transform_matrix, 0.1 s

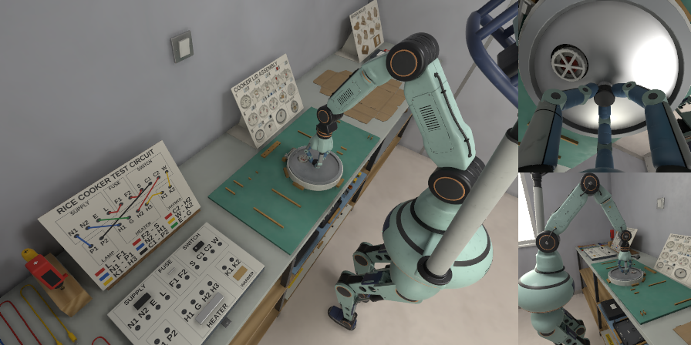R 428 -46 62, 1 3 -100, -99 -14 -2, 21, tips 0 -18 146, 16 10 145, -16 9 146. Base. Camera 98 824 967, 39 -55 -74, -79 -62 4
matrix: 0.145 -0.989 0.014 0.428 -0.989 -0.144 0.035 -0.046 -0.032 -0.018 -0.999 0.062; gripper: 0.021; thumb: 0.000 -0.018 0.146; index: 0.016 0.010 0.145; middle: -0.016 0.009 0.146
base: 0.000 0.000 0.000

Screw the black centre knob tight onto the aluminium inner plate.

matrix: 0.144 -0.989 0.011 0.428 -0.989 -0.144 0.035 -0.046 -0.033 -0.016 -0.999 0.062; gripper: 0.020; thumb: 0.000 -0.019 0.146; index: 0.016 0.011 0.145; middle: -0.017 0.010 0.146
